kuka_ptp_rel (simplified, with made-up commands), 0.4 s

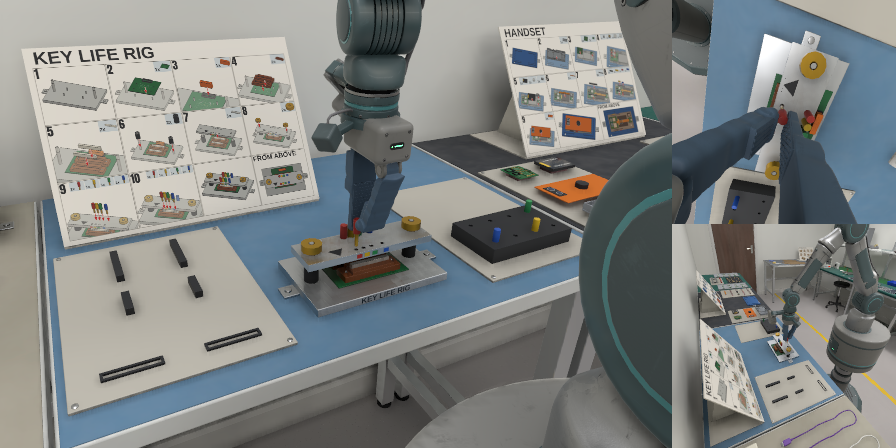R joints -10 29 118 1 30 78, 501 85 87, 3 1 -100, 93 36 4, 8. Torso joints 172. Base. Camera -105 198 396, 88 -11 -45, -12 -99 2

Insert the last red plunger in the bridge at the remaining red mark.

PTP_REL {A1 -0.15, A2 0.19, A3 0.45, A4 -0.53, A5 -1.25, A6 0.61}
GRIP(5.8)
